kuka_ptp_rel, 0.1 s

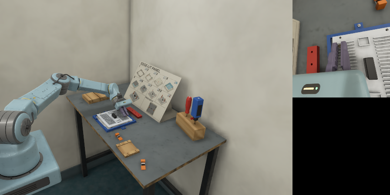R joints -55 87 -66 65 -140 -87 130, 634 146 843, 1 -86 -52, -100 -1 -1, 7. Torso joints 529. Base. Camera 71 -796 1481, 55 72 -43, 81 -59 4

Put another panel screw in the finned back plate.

PTP_REL {A1 0.09, A2 0.06, A3 -0.35, A4 1.69, A5 -0.39, A6 2.09, A7 -1.58}
GRIP(0.0)
